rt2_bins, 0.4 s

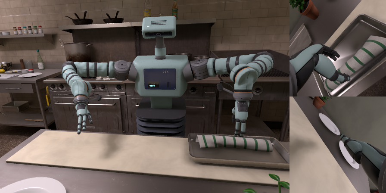R 526 -282 97, 24 9 -97, 91 32 25, 23, tips 46 87 62, 22 120 82, 3 126 89. L 476 329 113, -38 1 -93, -93 1 38, 56, tips 12 -5 105, 18 -74 106, 3 -74 105. Base. Camera 1187 98 477, -93 -17 -32, -16 99 -4

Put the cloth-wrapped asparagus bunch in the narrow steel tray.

0 128 128 128 128 128 128 181 128 128 128 128 128 128 128 128 128 116 129 166 127 85 128 79 128 128 128 128 128 128 128 128 128 128 128 128
